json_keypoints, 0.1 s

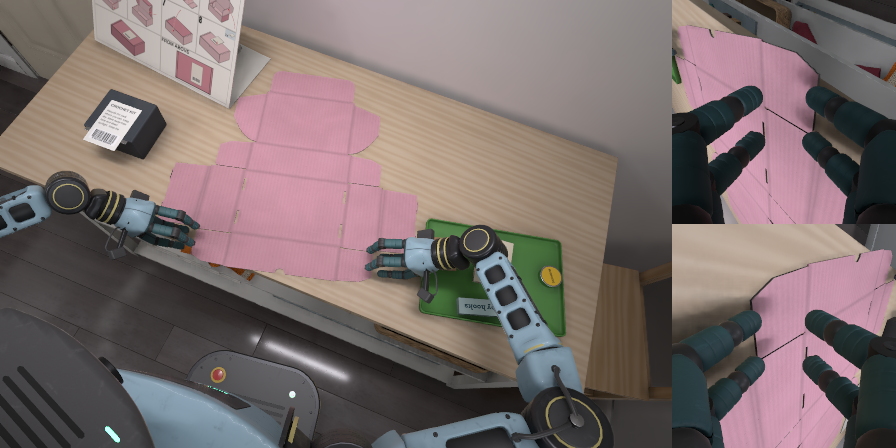R 433 -246 42, -9 74 -67, -7 66 74, 28, tips 19 -22 131, 19 22 131, -19 22 131, -19 -22 131. L 386 155 43, 8 -74 -66, -8 66 -75, 27, tips 19 22 131, 19 -22 131, -19 -22 131, -19 22 131. Base. Camera 154 -176 862, 38 4 -92, 24 -97 6
{"right": {"points": [443.8, -335.0, 122.0, 434.4, -262.2, 24.2, 430.8, -230.6, 59.6], "thumb": [18.6, -22.2, 131.3], "index": [18.6, 21.6, 131.4], "middle": [-18.6, 21.6, 131.4], "ring": [-18.6, -22.4, 131.0]}, "left": {"points": [375.5, 244.2, 123.0, 383.9, 170.5, 25.7, 387.5, 139.3, 61.2], "thumb": [18.6, 21.8, 131.4], "index": [18.6, -21.8, 131.4], "middle": [-18.6, -21.8, 131.4], "ring": [-18.6, 21.8, 131.5]}, "base": [0.0, 0.0, 0.000]}

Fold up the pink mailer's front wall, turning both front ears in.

{"right": {"points": [441.4, -330.6, 102.8, 432.9, -258.1, 4.6, 429.2, -226.2, 40.0], "thumb": [18.6, -22.4, 131.4], "index": [18.6, 21.8, 131.6], "middle": [-18.6, 21.8, 131.6], "ring": [-18.6, -21.8, 131.6]}, "left": {"points": [374.0, 239.5, 102.9, 383.1, 166.4, 5.1, 386.8, 134.8, 40.8], "thumb": [18.6, 22.0, 131.4], "index": [18.6, -22.2, 131.5], "middle": [-18.6, -22.2, 131.5], "ring": [-18.6, 22.2, 131.5]}, "base": [0.0, 0.1, 0.000]}
